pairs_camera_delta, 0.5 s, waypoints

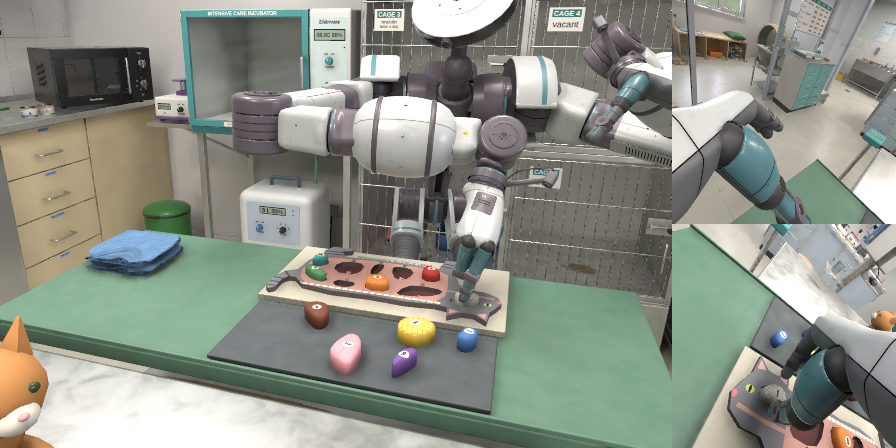R 227 104 945, -14 91 39, -40 31 -86, 22, tips 21 28 154, 22 85 155, 9 55 81. L 498 -142 896, -49 81 -32, -73 -18 66, 119, tips 21 13 152, 30 -130 154, 6 -130 154. Camera 473, 0 -94 -33

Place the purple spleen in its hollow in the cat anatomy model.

R: position x=-46 y=+4 z=-63 rotation rx=+0.5 ry=-27.0 rz=-5.2 grip=+9 thumb thumb_x=+1 thumb_y=-6 thumb_z=+0 index index_x=-1 index_y=+8 index_z=+0 middle middle_x=+0 middle_y=-1 middle_z=+11 | L: position x=+0 y=+0 z=+0
